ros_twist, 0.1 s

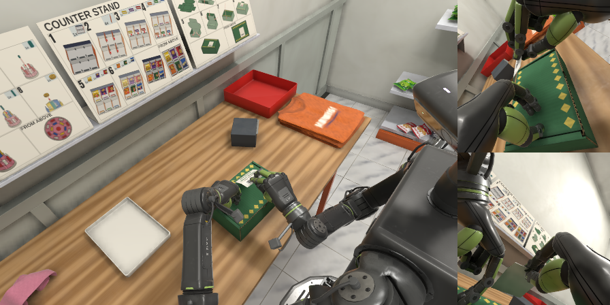R 427 34 183, 91 -20 -37, 37 -6 93, 0, tips 14 39 124, 23 48 125, 6 50 125, -10 42 56, -22 42 51. L 460 113 96, 4 -14 -99, -25 96 -14, 20, tips 15 -29 124, 23 -64 125, 6 -64 125, -10 -41 66, -21 -39 60. Base. Camera 94 445 816, 53 -49 -70, -72 -69 -6

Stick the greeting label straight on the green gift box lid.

right_twist: {linear: {x: 0.005, y: -0.005, z: -0.026}, angular: {x: 0.08, y: -0.04, z: 0.09}}
right_gripper: {position: 0.000}
right_thumb: {thumb_x: 0.000, thumb_y: 0.000, thumb_z: 0.000}
right_index: {index_x: 0.000, index_y: 0.000, index_z: 0.000}
right_middle: {middle_x: 0.000, middle_y: 0.000, middle_z: 0.000}
right_ring: {ring_x: 0.000, ring_y: 0.000, ring_z: 0.000}
right_little: {little_x: 0.000, little_y: 0.000, little_z: 0.000}
left_twist: {linear: {x: 0.028, y: 0.026, z: 0.077}, angular: {x: -0.02, y: -0.01, z: 0.03}}
left_gripper: {position: 0.028}
left_thumb: {thumb_x: 0.000, thumb_y: 0.000, thumb_z: 0.000}
left_index: {index_x: 0.000, index_y: 0.000, index_z: 0.000}
left_middle: {middle_x: 0.000, middle_y: 0.000, middle_z: 0.000}
left_ring: {ring_x: 0.000, ring_y: 0.000, ring_z: 0.000}
left_little: {little_x: 0.000, little_y: 0.000, little_z: 0.000}
cmd_vel: {linear: {x: 0.000, y: 0.000}, angular: {z: 0.00}}
